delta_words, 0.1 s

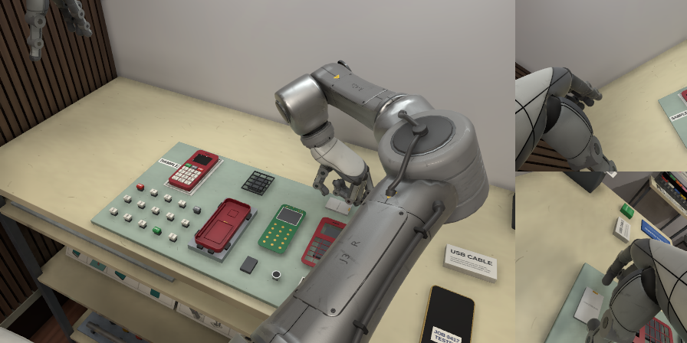R 186 588 613, 0 100 0, 87 0 -49, 33, tips 14 16 126, 17 84 126, 7 47 80, -11 43 71. L -350 304 719, 0 100 0, -32 0 -95, 104, tips 9 10 133, 25 -112 135, 7 -113 135, -11 -113 131. Camera 628, 1 65 76, 100 -2 0

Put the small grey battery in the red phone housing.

R close 3t500501498i499500499m499500500r501500500 L right 0 tipaway 0
